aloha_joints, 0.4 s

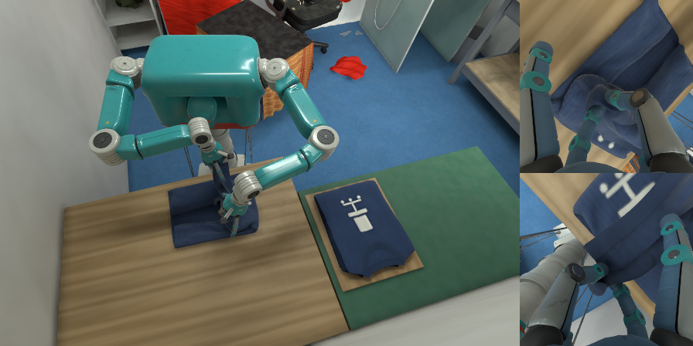R joints 86 20 -71 110 -94 84 -3, 297 51 168, -4 15 -99, 33 -93 -16, 0, tips 0 -6 122, 76 0 122, 0 8 121, -75 0 122. L joints 72 45 -64 94 -92 71 -13, 504 101 149, 9 -36 -93, 25 -89 37, 0, tips 0 7 121, 75 0 122, 0 -6 122, -84 0 118. Torso joints 432. Base. Camera 899 215 1132, -50 0 -86, 0 100 0
[1.264, 0.789, -1.113, 1.646, -1.608, 1.243, -0.233, 0.00, 0.000, 0.007, 0.121, 0.075, 0.000, 0.122, 0.000, -0.006, 0.122, -0.084, 0.000, 0.118, 1.507, 0.341, -1.232, 1.925, -1.641, 1.472, -0.049, 0.00, 0.000, -0.006, 0.122, 0.076, 0.000, 0.122, 0.000, 0.008, 0.121, -0.075, 0.000, 0.122, 0.432, 0.000, 0.000, 0.000]

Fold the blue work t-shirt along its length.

[1.217, 0.895, -1.096, 1.746, -1.614, 1.226, -0.176, 0.00, 0.000, -0.020, 0.098, 0.075, 0.000, 0.122, 0.000, 0.031, 0.081, -0.085, 0.000, 0.118, 1.525, 0.282, -1.235, 1.870, -1.630, 1.470, -0.115, 0.00, 0.000, 0.024, 0.095, 0.076, 0.000, 0.122, 0.000, -0.028, 0.084, -0.075, 0.000, 0.122, 0.432, 0.003, 0.004, -0.070]
